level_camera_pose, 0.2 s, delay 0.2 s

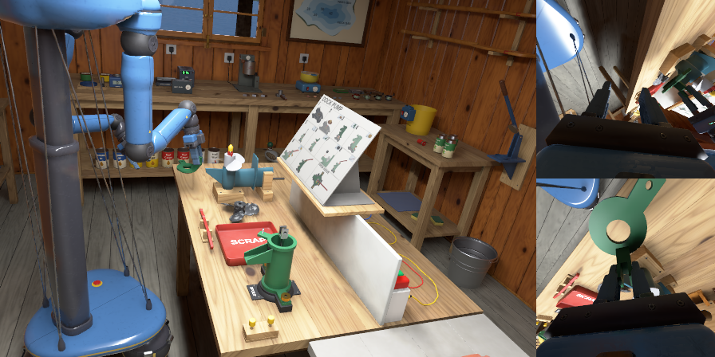R -228 679 1664, 25 97 -7, 27 0 96, 24. L -484 741 1727, 64 66 -39, 75 -64 15, 50. Base. Camera 1623, 4 40 91, 99 -11 0
R443670666525597493527500596024 L379685682564566461575436515050 B500500500

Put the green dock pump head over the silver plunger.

R450660643526597498510500599000
